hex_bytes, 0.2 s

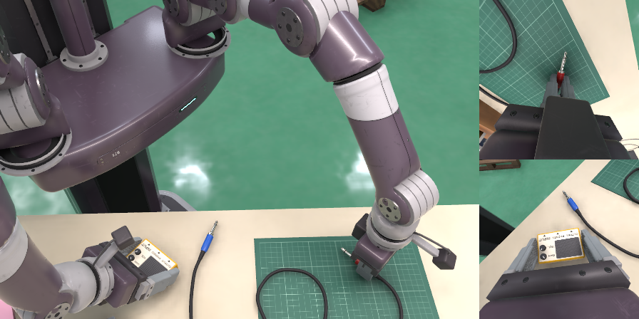R -152 721 352, 47 68 56, 77 -1 -64, 83. L 227 734 346, 0 100 1, 69 0 72, 12. Base. Camera 749, 0 78 63, 100 0 0

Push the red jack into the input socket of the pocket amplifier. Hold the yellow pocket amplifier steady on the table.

8248077E27F17F580638484E7C969A801800717FF2800800800
